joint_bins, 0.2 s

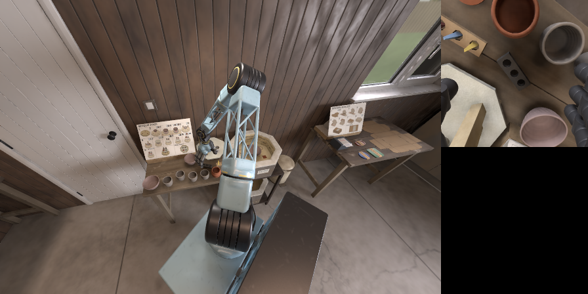R joints 65 52 32 112 126 -31 105, 524 -386 140, 0 -1 -100, 17 99 -1, 143, tips 0 -84 176, 30 82 178, 0 82 178, -30 82 178. Torso joints 678. Base. Head -52 46. Camera -10 139 1031, 42 -55 -72, -79 -61 0

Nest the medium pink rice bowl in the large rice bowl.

111 126 126 132 128 131 146 239 128 128 128 128 128 128 128 128 128 128 128 128 128 128 128 128 128 128
